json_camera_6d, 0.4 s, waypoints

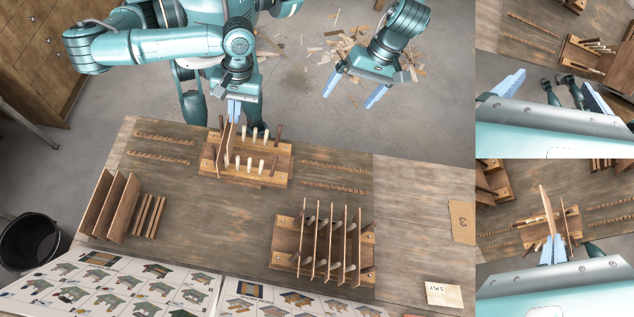R -8 -103 740, -5 64 76, -98 -18 8, 2. L 276 -153 743, -28 59 76, -96 -19 -20, 110. Base. Camera 874, 0 -44 -90
{"right": {"position": [-0.008, -0.103, 0.740], "rotation": [-0.190, 0.745, -0.640, -0.981, -0.177, 0.085], "gripper": 0.002}, "left": {"position": [0.276, -0.153, 0.743], "rotation": [-0.028, 0.786, -0.618, -0.959, -0.195, -0.204], "gripper": 0.110}, "base": [0.000, 0.000, 0.000]}

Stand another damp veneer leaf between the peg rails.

{"right": {"position": [-0.007, -0.075, 0.801], "rotation": [-0.189, 0.747, -0.637, -0.981, -0.174, 0.087], "gripper": 0.000}, "left": {"position": [0.275, -0.153, 0.743], "rotation": [-0.028, 0.786, -0.618, -0.959, -0.195, -0.204], "gripper": 0.110}, "base": [0.000, 0.000, 0.000]}
